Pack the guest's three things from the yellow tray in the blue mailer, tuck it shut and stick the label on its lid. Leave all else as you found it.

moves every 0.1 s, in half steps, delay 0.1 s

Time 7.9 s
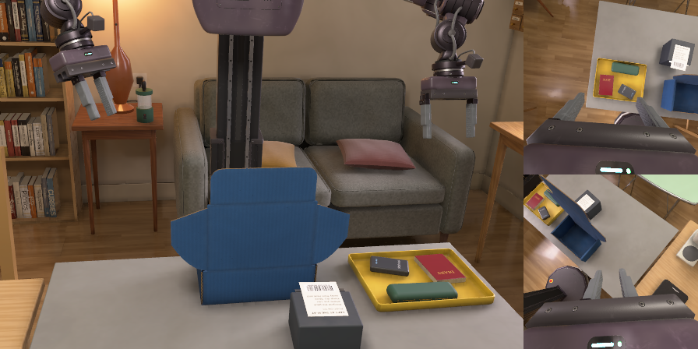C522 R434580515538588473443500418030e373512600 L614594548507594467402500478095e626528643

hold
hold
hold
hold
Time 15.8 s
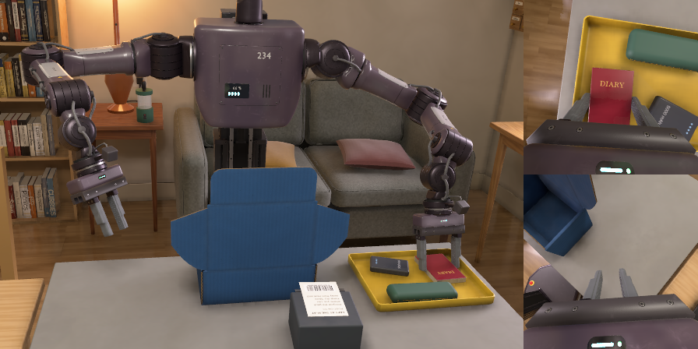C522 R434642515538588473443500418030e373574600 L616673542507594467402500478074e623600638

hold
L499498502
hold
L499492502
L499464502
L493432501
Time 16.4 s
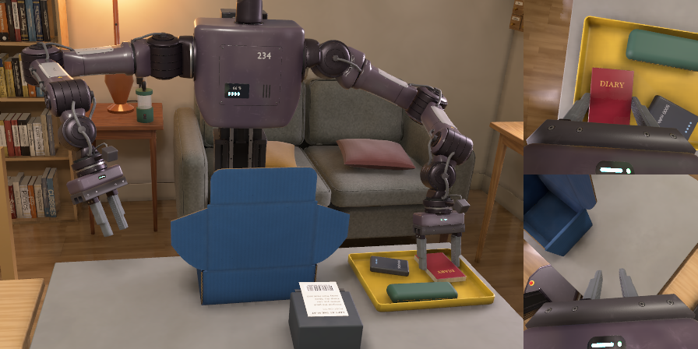C522 R434642515538588473443500418030e373574600 L616670542507594467402500478074e623599638

L462420502e507478483
L426424501e506474470
L397440502e502480455
L382460502500502500500e494492443
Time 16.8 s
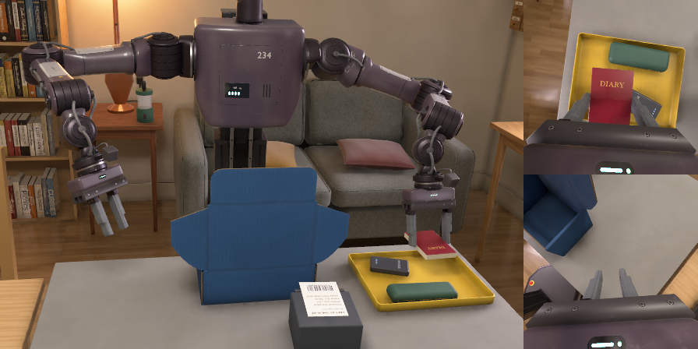C522 R434642515538588473443500418030e373574600 L602655542508594467402500478074e625593633

L387472500e491490438
L400476501e493470434
L407480500e491456429
L400482495e481454416
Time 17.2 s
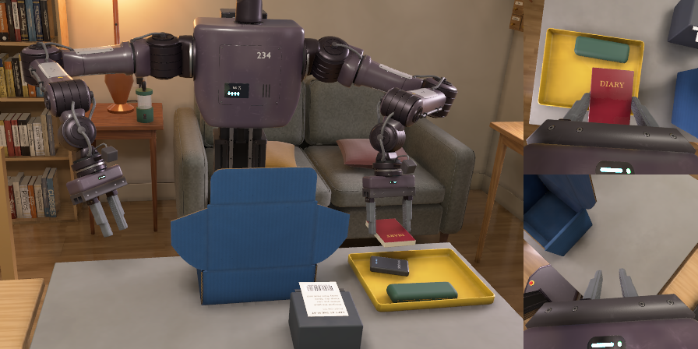C522 R434642515538588473443500418030e373574600 L579650542507594466402500479074e623587619

L395482491500502500500e470450407
L387486485e451450395
L377490477500502500500e432446387
Re502504496 L373494471e414440390
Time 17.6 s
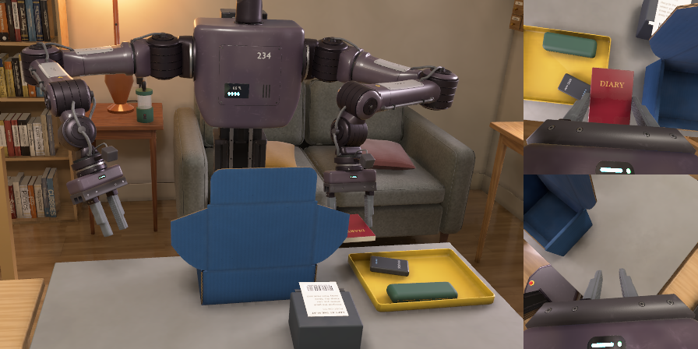C522 R434642515538588473443500418030e373575600 L554647538507594466402500480074e612576596

L374498469500502500500e397432398
L375500467e389428414
L378500466499502502500e376432428
L378500466e365438443
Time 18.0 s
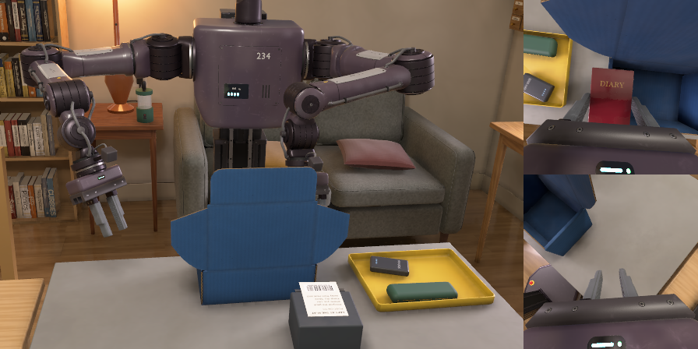C522 R433642515538588473443500418030e373575600 L526648530507594467402500481074e587561577

L378500466e369472456
L389500471e385498469
L406500476499502502500e406510480
L435498484
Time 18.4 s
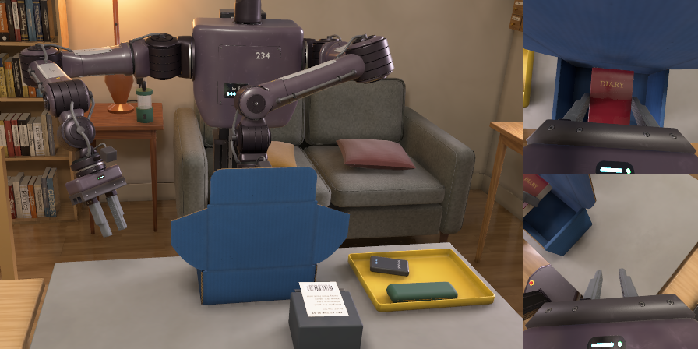C522 R433642515539588473443500418030e373575600 L502648523507594467402500481074e562557570

L466498494
L487498499
L497498501500502500500
hold
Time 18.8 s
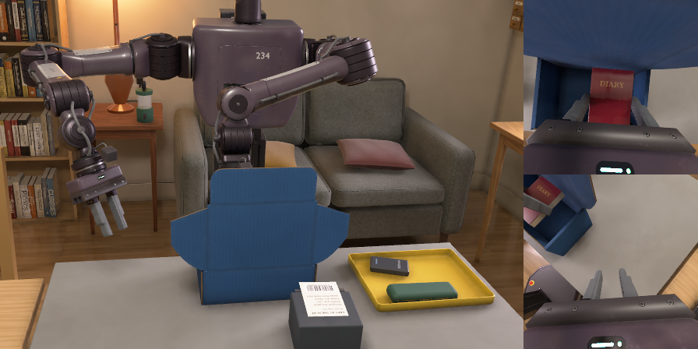C522 R434642515538588473443500418030e373575600 L497648522506594467402500482074e557558569

hold
hold
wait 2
L506498502
hold
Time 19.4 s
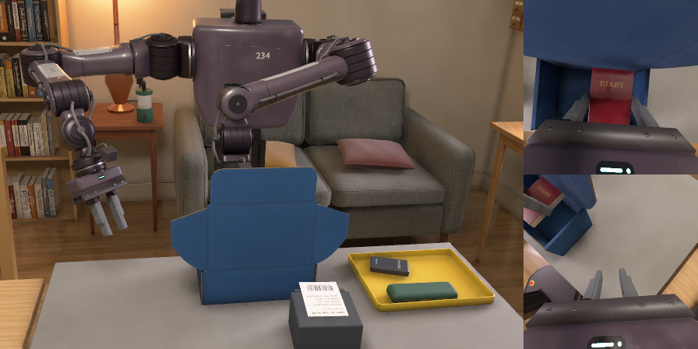C522 R433642515539588473443500418030e373575600 L497648522506594467402500483074e558558569

hold
hold
L501526503
L501554503
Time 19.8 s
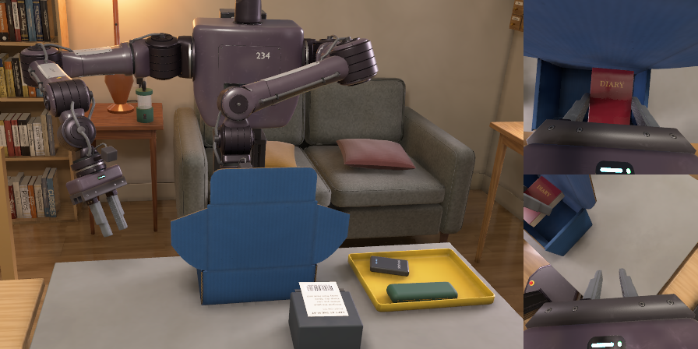C522 R433642515539588473443500418030e373575600 L497650522506594467402500483074e557559569

L501568503
L502570501497500501500
L503566503
L503558503
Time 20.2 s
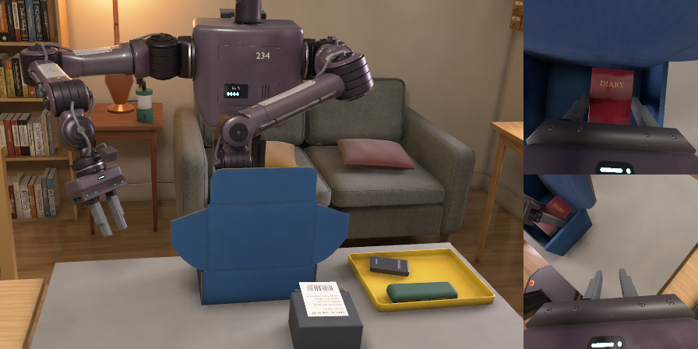C522 R433642515539588473443500418030e373575600 L497666522506594466402500482074e555568568

L501544503
L501530503500500500500
L503514503
hold
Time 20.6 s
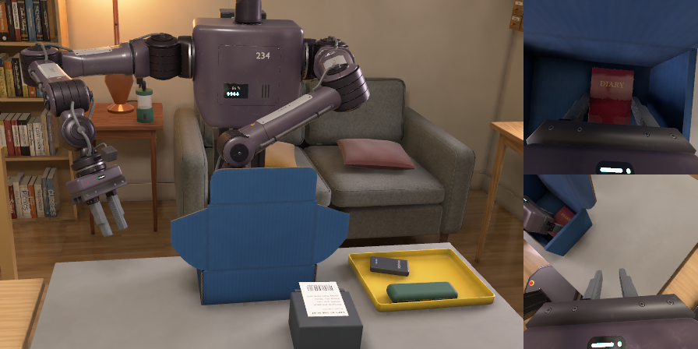C522 R433642515539588473443500418030e373575600 L497674522506594466402500483074e554573568

hold
hold
L501498503500500500511
hold
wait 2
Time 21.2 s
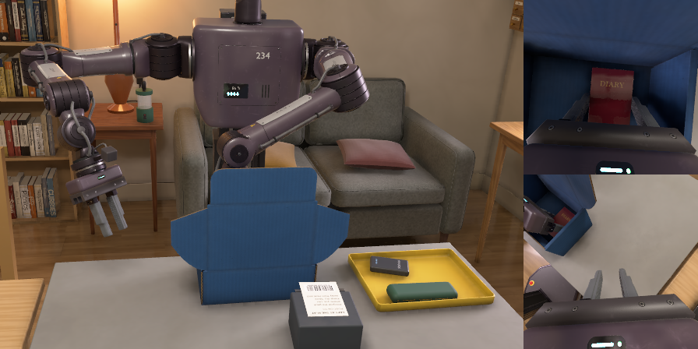C522 R433642515539588473443500418030e373575600 L497674522506594466402500483085e554573568

hold
L502498501
hold
hold
hold
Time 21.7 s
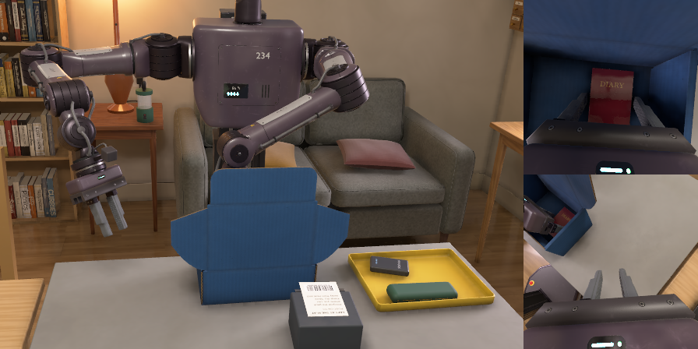C522 R433642515539588473443500418030e373575600 L497674521506594466402500483085e554573568

L501468503
L501434503
L507402503e514440504
L518390508500502500500
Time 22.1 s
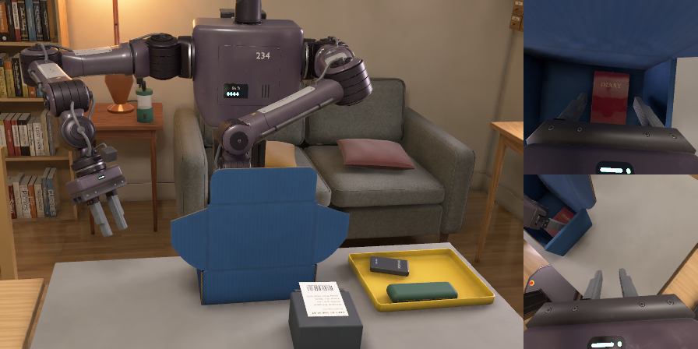C522 R433642515539588473443500418030e373575600 L497661522506594466402500483085e557565568

L557416520500506500500
L596452534500510500500
L618476539500514500500
L622484540500514500500
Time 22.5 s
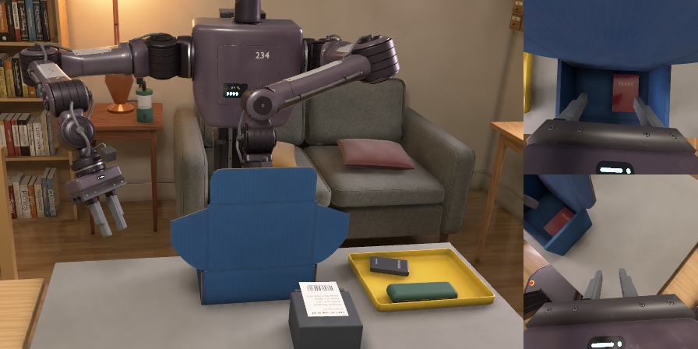C522 R433642515539588473443500418030e373575600 L515648527503594465400500490085e578556574

L621490542502514501500
L619490541502514501500e611492572
L620496540501514498500e604496583
L620500540500514500500e600510596
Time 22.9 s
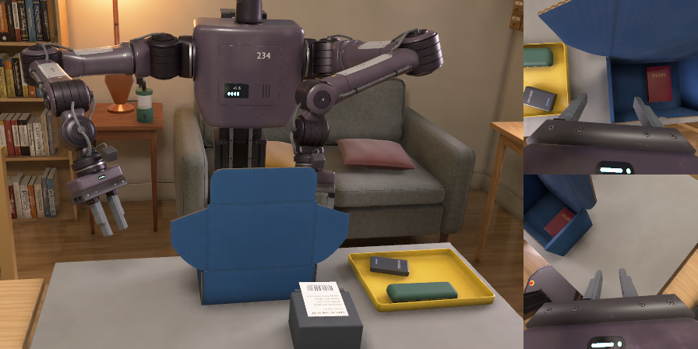C522 R433642515539588473443500418030e373575600 L541646536500594465400500501085e604554590

L621510538500514500500e594522607
L623516537500514500500e579530611
L622522536500514500500e565536614
L616526534500512500500
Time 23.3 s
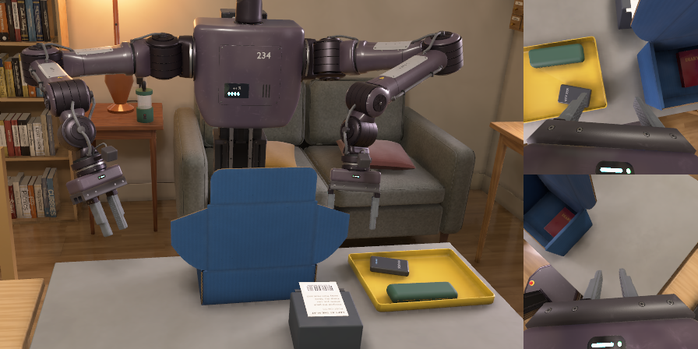C522 R434642515539588473443500418030e373575600 L568649543495594466401500512085e623560616

L602526530500512500500
L588522524501510498500
L558514516501506498500
L530506511500504500500
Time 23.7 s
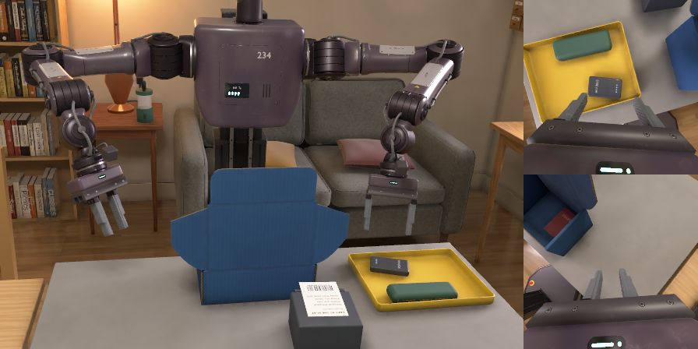C522 R434642515538588473443500418030e373575600 L586654548493594466402499519085e628567633

L511502505
hold
hold
hold
hold
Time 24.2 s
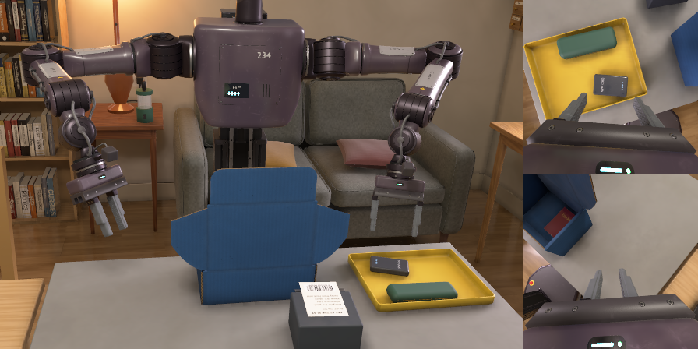C522 R434642515538588473443500418030e373575600 L588655549493594466402499520085e628568635

hold
L497498501
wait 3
L499512497501500498525
L499526493
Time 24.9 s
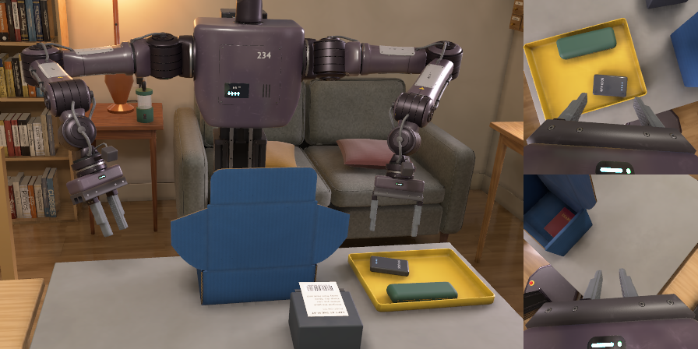C522 R434642515538588473443500418030e373575600 L588655549493594466402500520085e628568633

L498530488
L498530488
L499530491
L499528493e497512477
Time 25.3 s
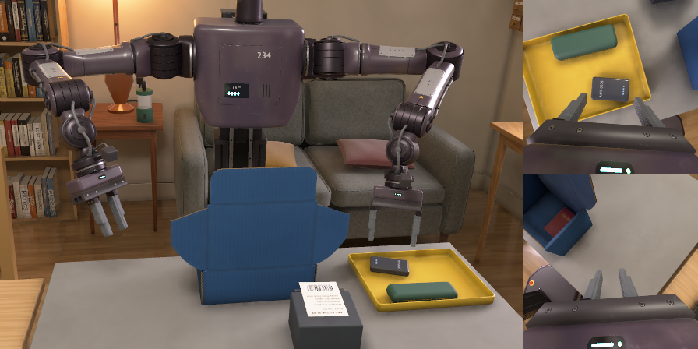C522 R434642515538588473443500418030e373575600 L587662546494594467402500520100e627568628

L499528493e498518480
L498530490
L498530490
L497526492
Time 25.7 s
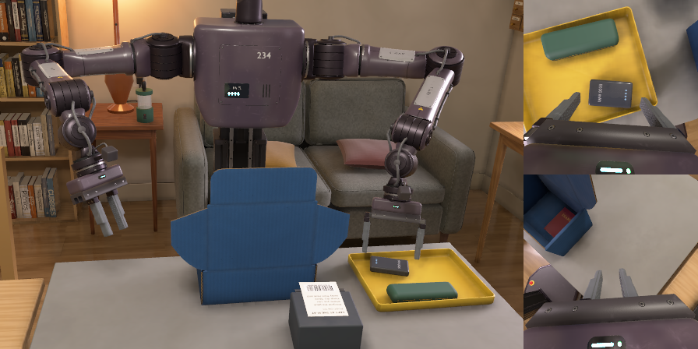C522 R434642515538588473443500418030e373575600 L587669544493594467402500520110e626571624

L498520495
L499514497
L500508500
L500502500
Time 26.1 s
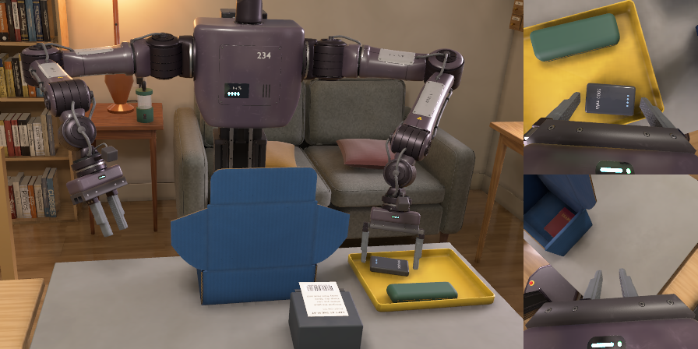C522 R434642515538588473443500418030e373575600 L586673542494594467402500520110e625572621

hold
hold
L499498502500500500472
hold
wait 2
